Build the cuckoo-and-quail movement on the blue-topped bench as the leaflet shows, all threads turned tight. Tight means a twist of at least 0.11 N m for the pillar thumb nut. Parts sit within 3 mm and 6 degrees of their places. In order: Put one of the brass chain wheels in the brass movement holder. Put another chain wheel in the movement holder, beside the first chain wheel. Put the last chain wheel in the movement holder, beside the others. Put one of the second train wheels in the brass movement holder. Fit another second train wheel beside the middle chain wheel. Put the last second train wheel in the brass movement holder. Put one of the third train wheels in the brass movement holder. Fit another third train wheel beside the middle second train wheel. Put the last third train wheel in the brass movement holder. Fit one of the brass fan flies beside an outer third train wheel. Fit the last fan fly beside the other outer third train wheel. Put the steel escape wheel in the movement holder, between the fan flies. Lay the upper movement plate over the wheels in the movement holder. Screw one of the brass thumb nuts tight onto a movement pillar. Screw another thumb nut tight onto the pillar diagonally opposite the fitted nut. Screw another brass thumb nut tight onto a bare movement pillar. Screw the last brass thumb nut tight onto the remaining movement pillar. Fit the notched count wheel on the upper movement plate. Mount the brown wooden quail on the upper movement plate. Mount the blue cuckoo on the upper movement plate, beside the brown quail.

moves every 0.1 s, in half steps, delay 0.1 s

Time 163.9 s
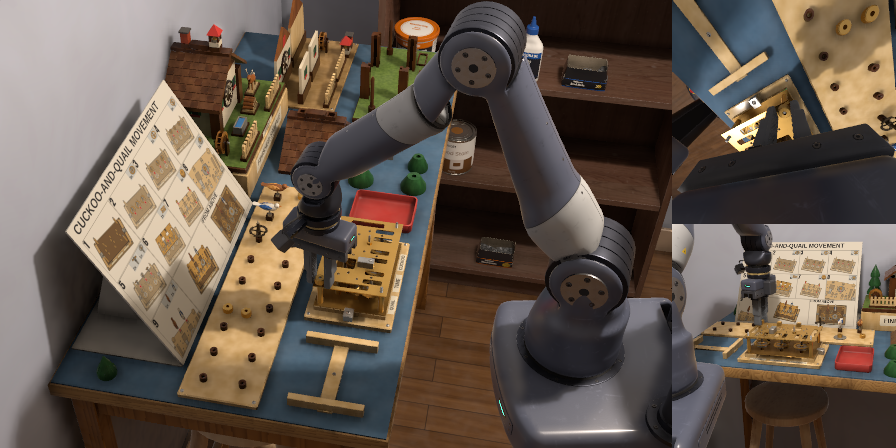C541 R497773524500600500404500529021e550651506

R502498501498382499500
R502500501498382499500
R500500500500380500500
R500498500500390500500
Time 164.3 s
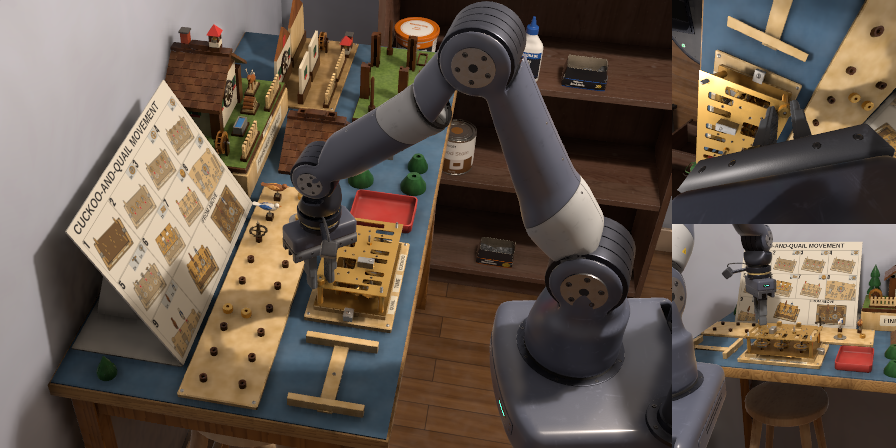C541 R497773524500600500412500453021e550652506

R502498499500430500500
R502500501500474500500
hold
hold
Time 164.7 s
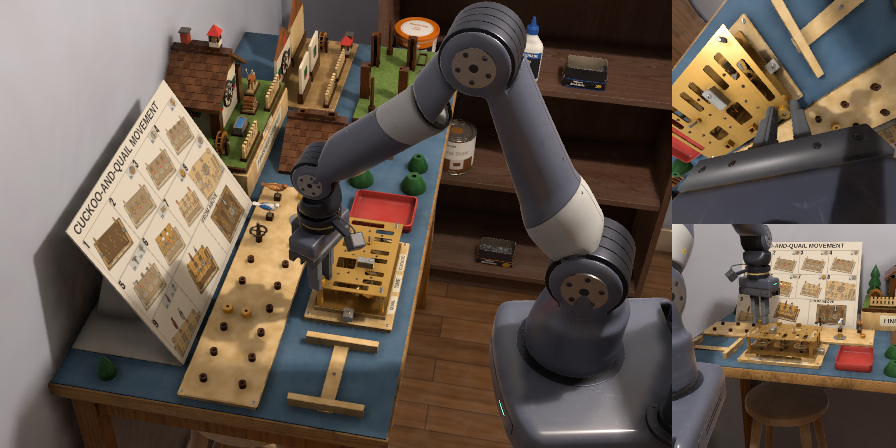C541 R497773524500600500448500414021e550651506

R502498501500550500479
R502498501500600500500
R502498501502616501500
R502498501502618501500
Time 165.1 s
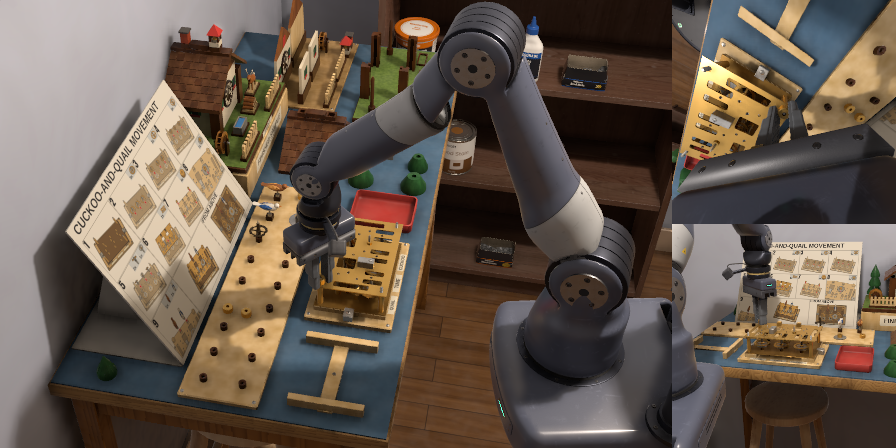C541 R497773524500600500421500439016e550652506

R502498501502622501500
R504498501500622500500
R504498501500620500500
R504498501502620501500
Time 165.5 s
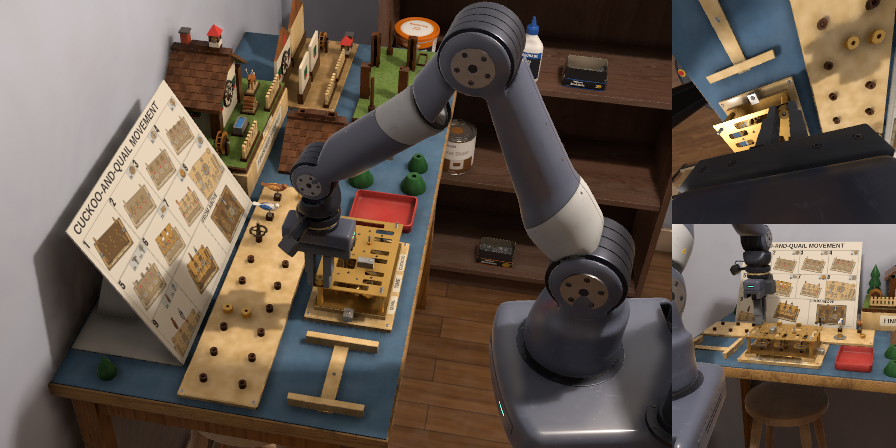C541 R497773524500600500406500534016e550651506

R504498501502620501500
R504498501500620500500
R504498501500618500500
R506498502500620500500
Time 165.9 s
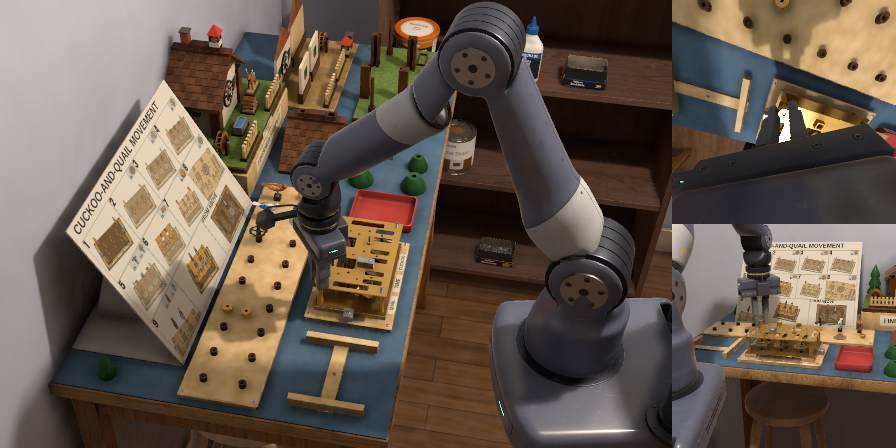C541 R497773524499600500468500595015e550651506

R506498500500620500500
R504498499501622498500
R504498499501622498500
R502498501500622500500
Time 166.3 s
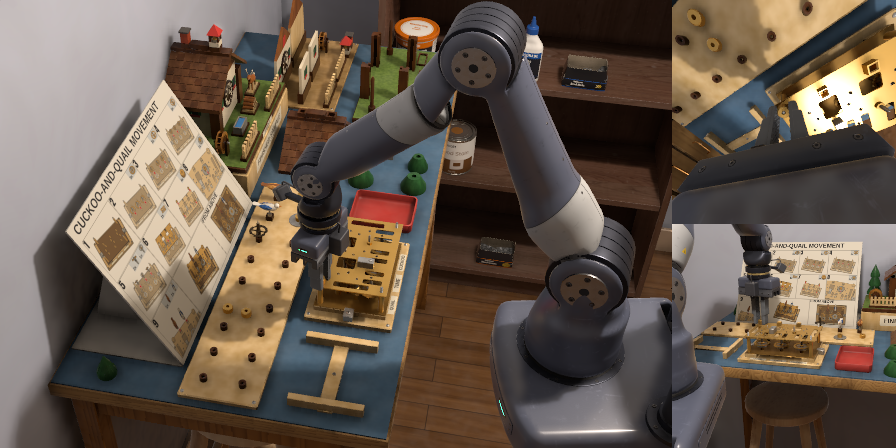C541 R497773524500600500553500585016e550651506

R502500501501622502500
R501500502502624501500
R502498501500620500500
R504498501500620500500
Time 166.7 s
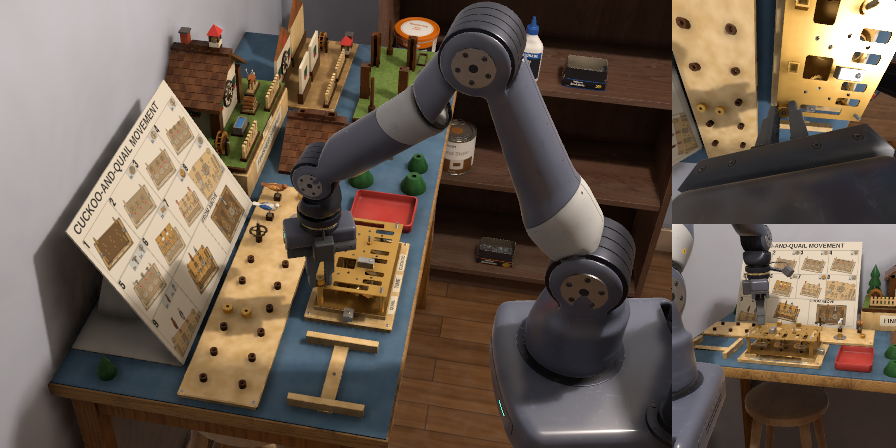C541 R497773524500600500598500521016e550651506

R504500501502622501500
R504500501500612500500
R502500499500570500500
hold
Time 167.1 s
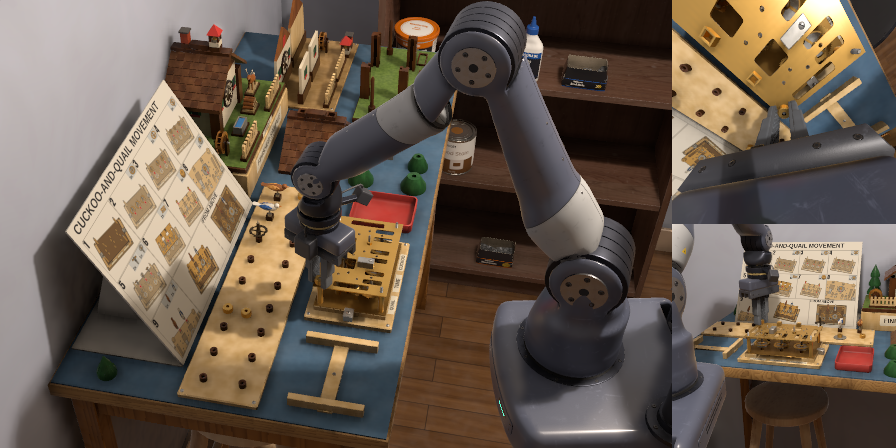C541 R497773524500600500575500434016e550651506

hold
R502500499500502500500
hold
hold
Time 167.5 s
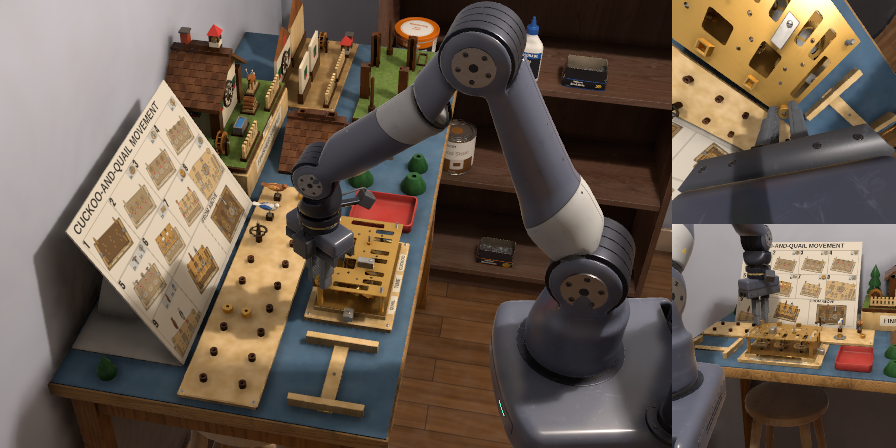C541 R497773524500600500572500430016e550651506

R502500499500500500510
R502500499500500500508
hold
hold
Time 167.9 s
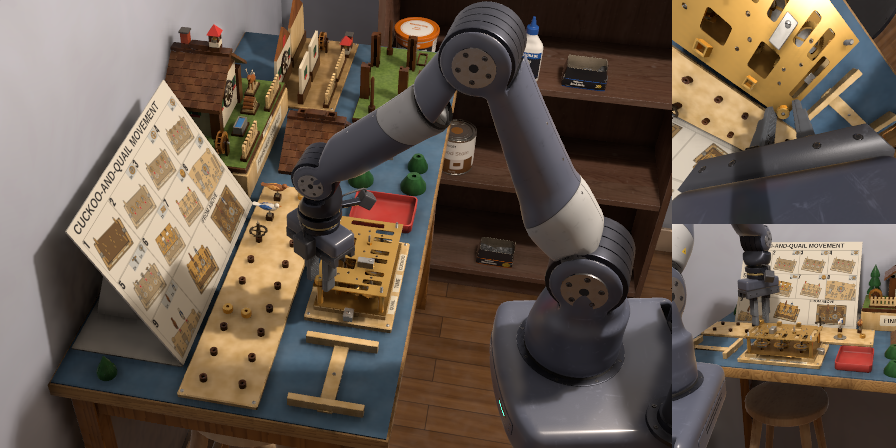C541 R497773524500600500572500430026e550651506

R502496501500498500500
R502486501500492500500
R500476500500482500500
R490474499500464500500
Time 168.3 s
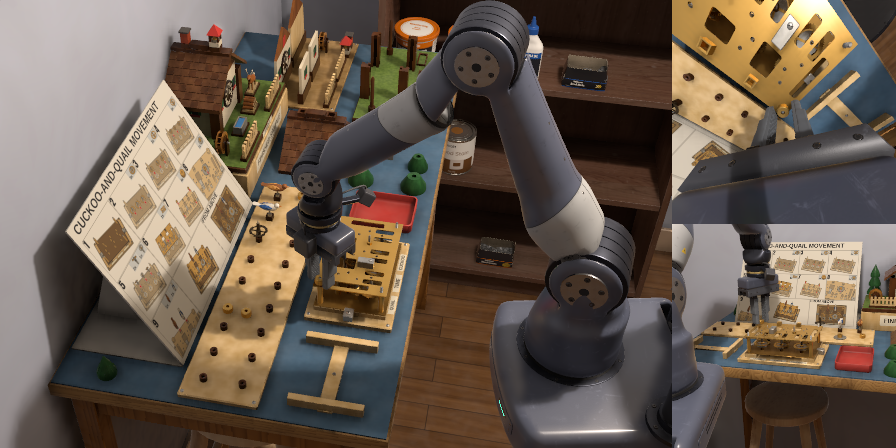C541 R497772524500600500573500432024e551651506

R478476497498442499500
R462484495498420499500
R450496491500404500500
R445502490500396500500
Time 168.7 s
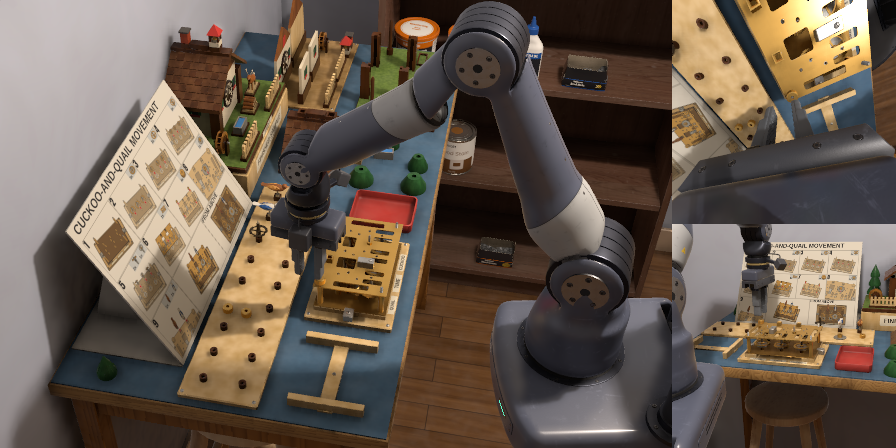C541 R491767523500600500597500476024e551651505

R445502490500398500500
R446502492500398500500
R446504492498396499500
R446504492498396499500
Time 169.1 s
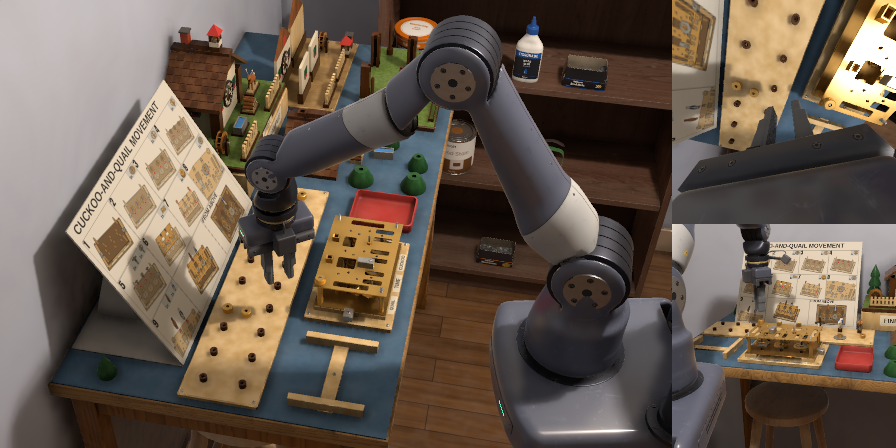C541 R479768521500600500586500551024e543656505

R447502490500398500500
R453506490500410500500
R462514493500428500500
R480534498499456502500
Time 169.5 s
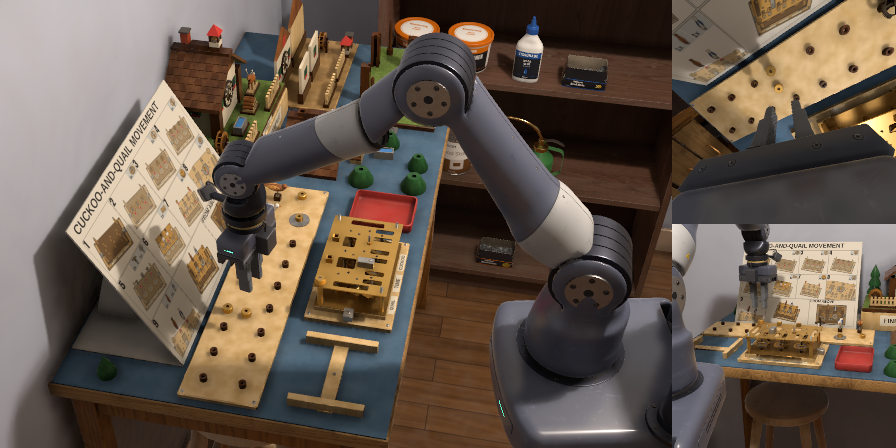C541 R468769519501600500533500594024e535661504

R494550500499482502500
R500548500500494500500
R500536500
R502520501
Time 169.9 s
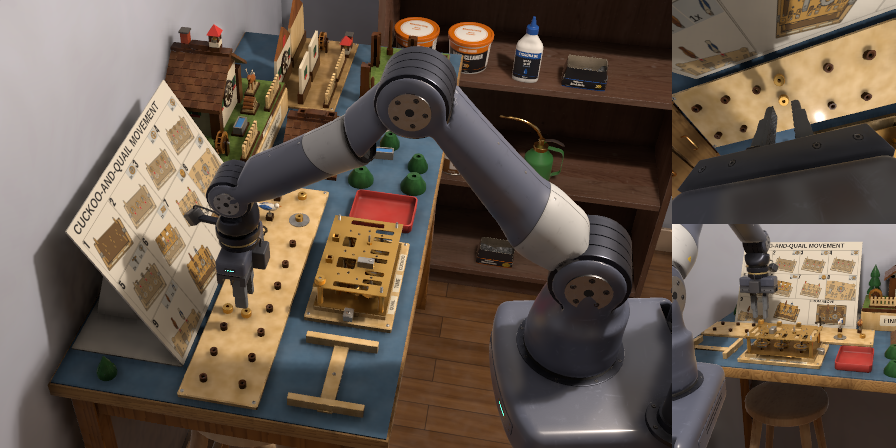C541 R466778519500600500519500598024e530667505

R502508501
hold
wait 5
R504498501
hold
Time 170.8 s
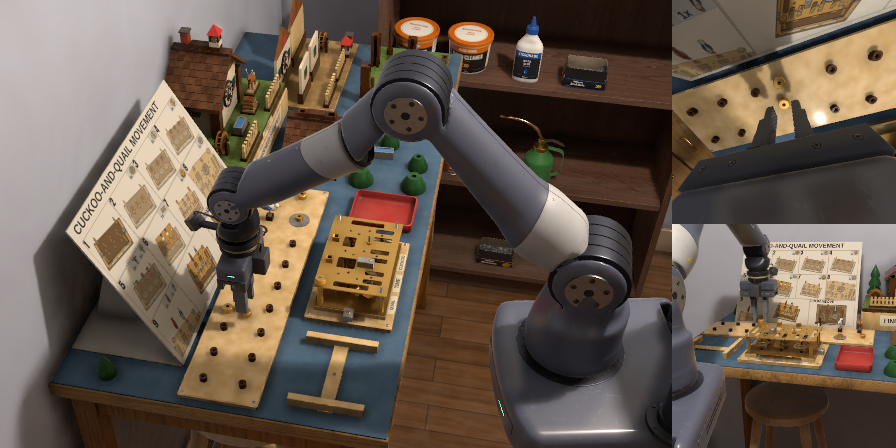C541 R466781519500600500519500598024e529668505

hold
hold
R500510500
R500522500
R502528499
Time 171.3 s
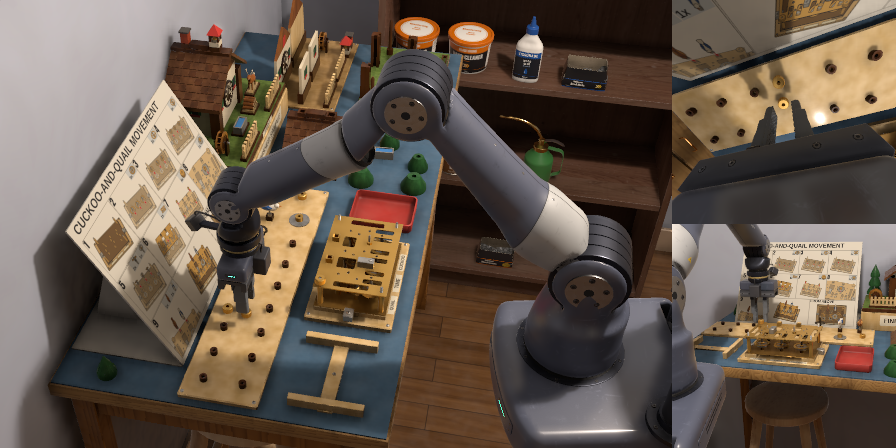C541 R466781519500600500519500598024e528669505

R502524499
R502516501
R502508501
R502502501
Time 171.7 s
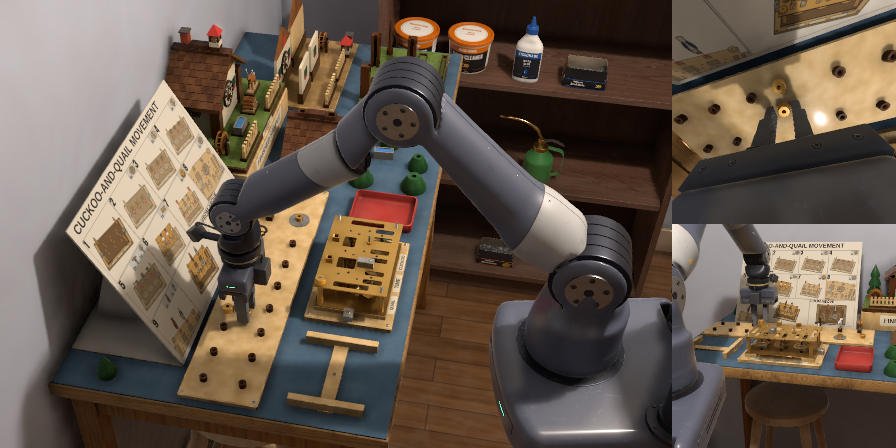C541 R466787519500600500519500598024e526671506

hold
hold
R502498501500500500476
hold
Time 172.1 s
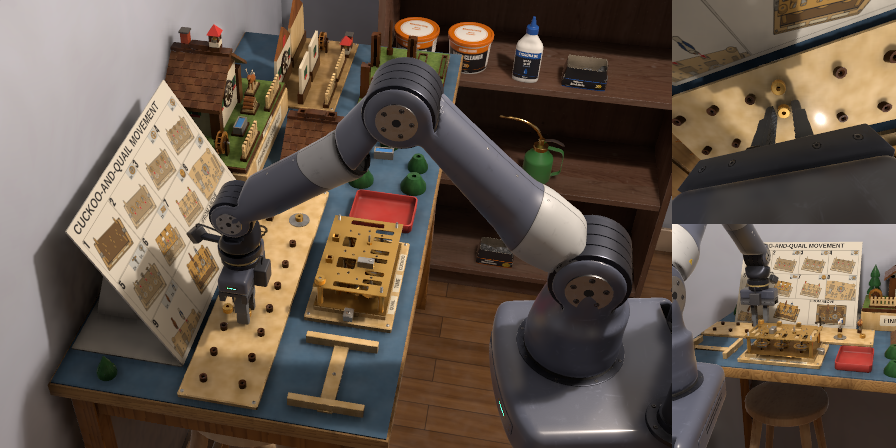C541 R466787519500600500519500598024e526672506

hold
hold
R500496500
R500488500499494502500
R502474501499486502500
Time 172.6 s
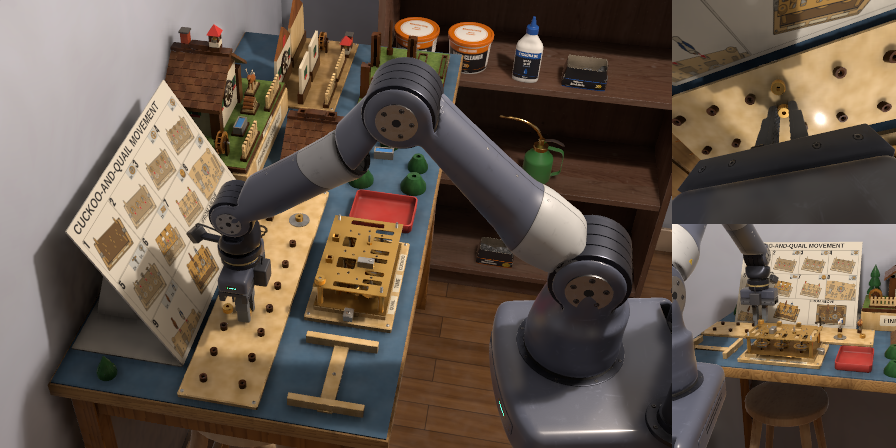C541 R466787519500600500519500598016e526672506

R502450501500472500500
R502430501500460500500
R506418502500452500500
R514420508499448498500
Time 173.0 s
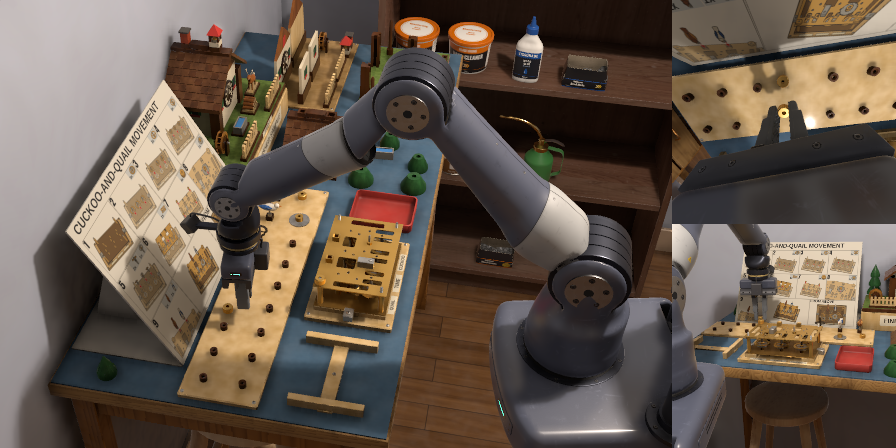C541 R466777519500600500499500600016e530666505

R530440519499444498500
R549464531500440500500
R570482544500436500500
R582494552500432500500
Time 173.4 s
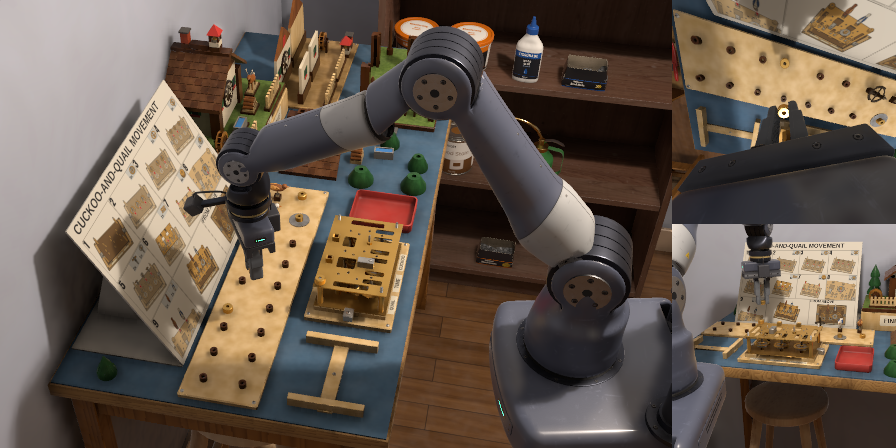C541 R472765523500600500458500591016e539659505

R588498556500428500500
R588498556500428500500
R588498556501428498500
R589500558501426498500
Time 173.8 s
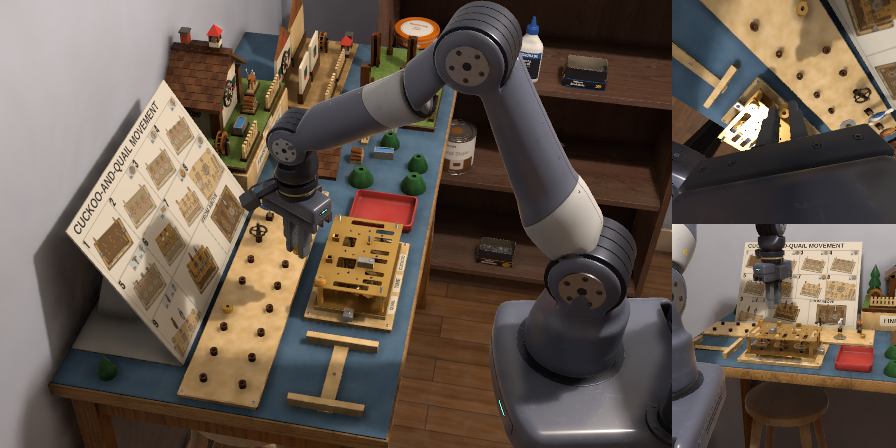C541 R490764534499600500419500558016e550652510

R589500558500428500500
R590498556500428500500
R586498553501428498500
R586498553501428498500
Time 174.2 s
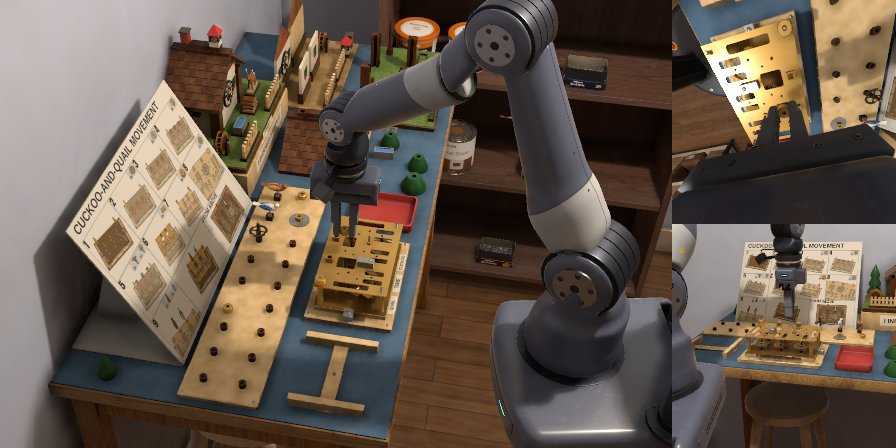C541 R509764547499600500400499507016e561648514

R579500551500434500500
R568500544500444500500
R546500528501460498500
R528498517501476498500
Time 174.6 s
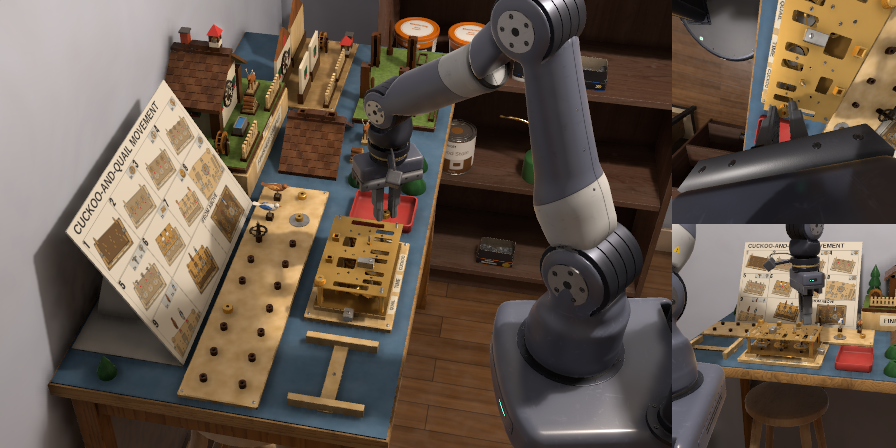C541 R524764557499600500406499465016e569646517

R514498510500488500500
R507498504500494500500
hold
hold
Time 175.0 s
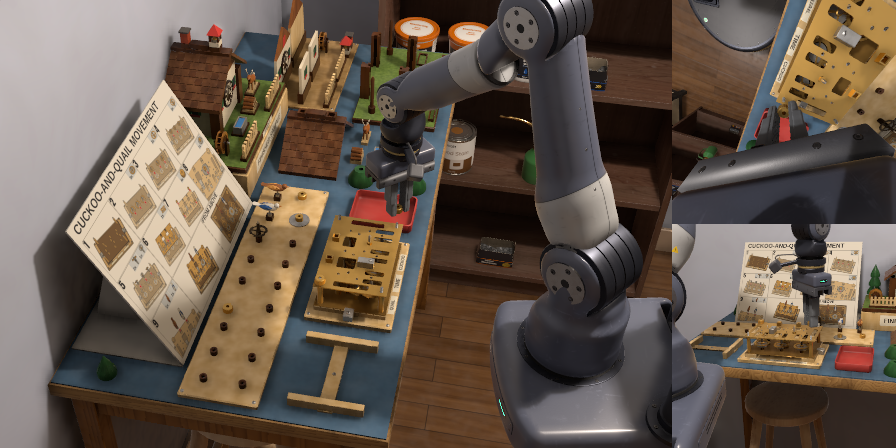C541 R530764560500600500414500450016e570646517

R500500500
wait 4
R498500499
hold
hold
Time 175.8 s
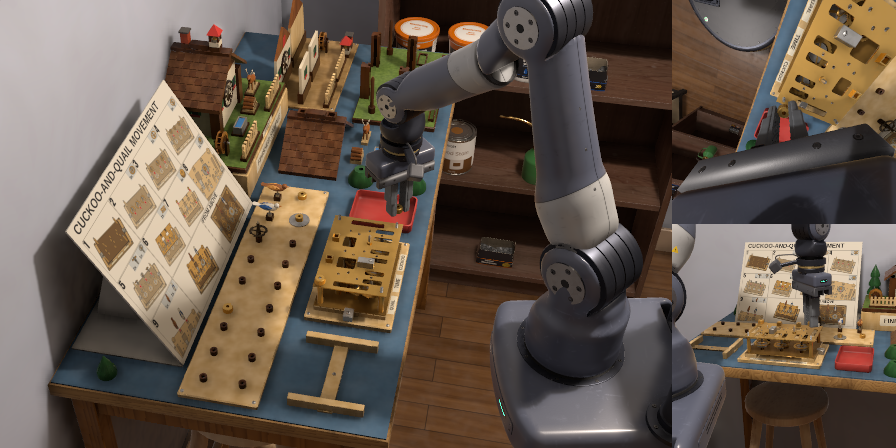C541 R530764560500600500414500449016e570646517

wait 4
R502508499
R502518499
R502526499
R500528500
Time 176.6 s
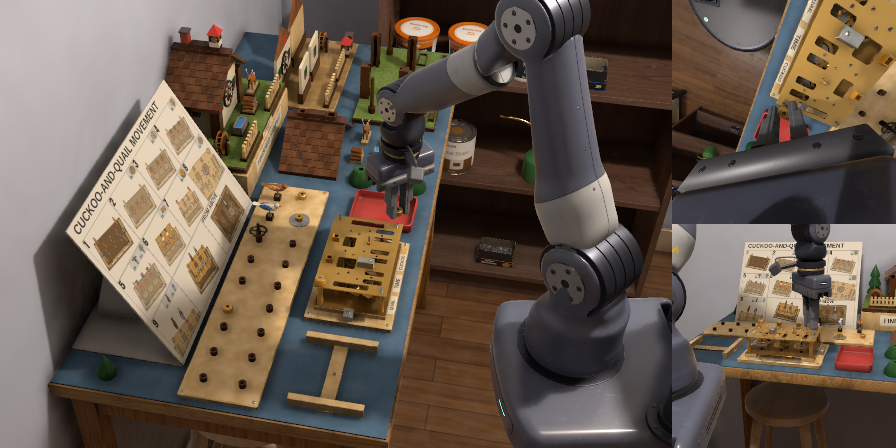C541 R530766560500600500414500449016e569646518

R500522500
R501514498
hold
R500502500
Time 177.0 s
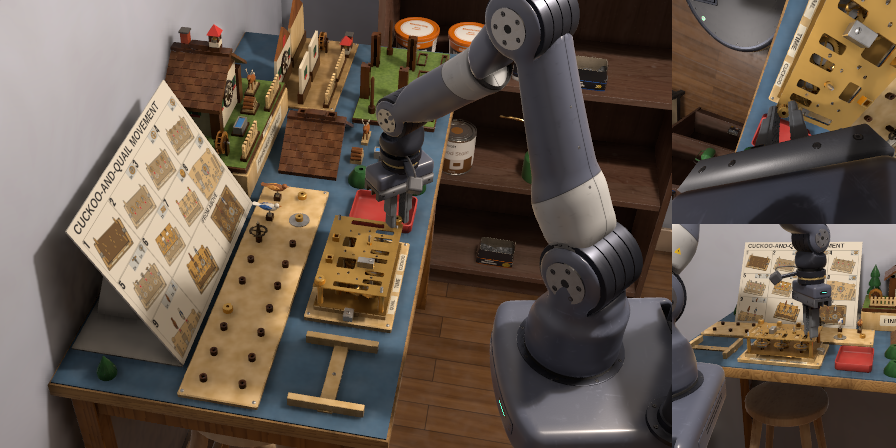C541 R530771560500600500414500450016e567648521

hold
hold
R502504499
R502510499500508500500
R502508501500548500500
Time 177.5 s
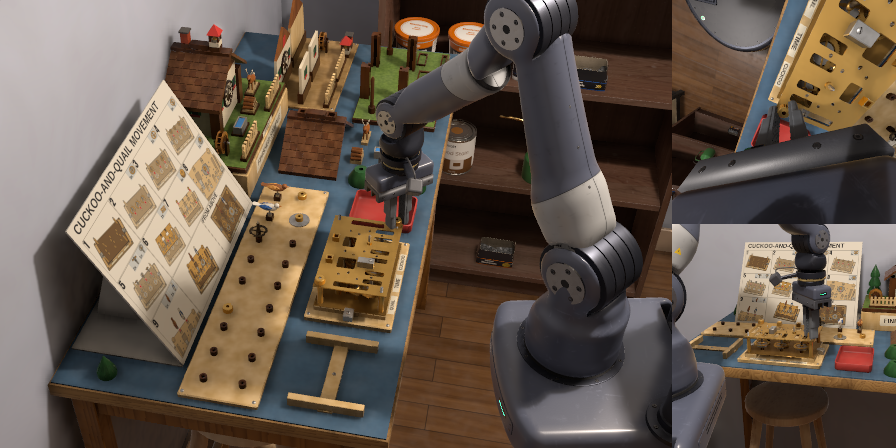C541 R530771560500600500414500449016e567648521

R502504501500594500500
R502504501500618500500
R502504499501620498500
R502504499501622498500
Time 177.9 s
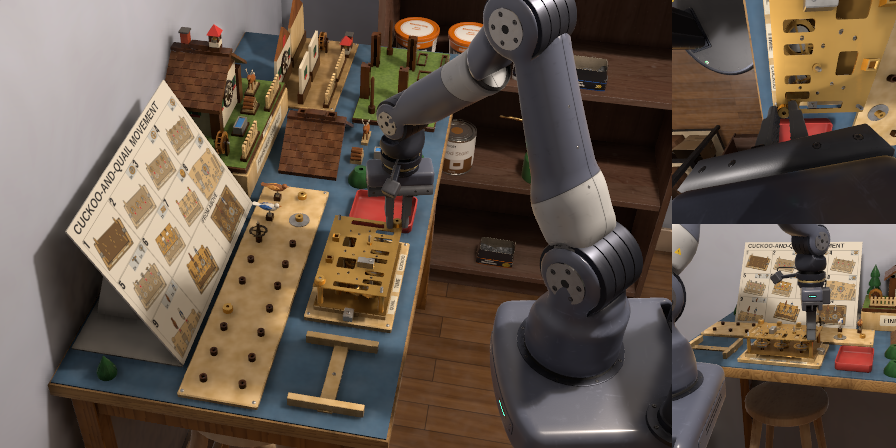C541 R530772560500600500400500504016e566648522

R504504499500620500500
R504504499500620500500
R505504497501620498500
R505504497501620498500
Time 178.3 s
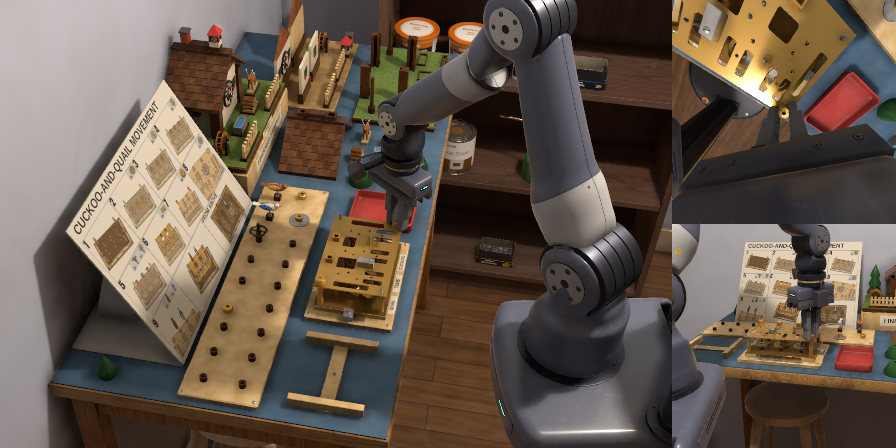C541 R530772560499600500442500581016e567648522

R505504497501620498500
R503504497501622498500
R504504495501620498500
R504504495500622500500
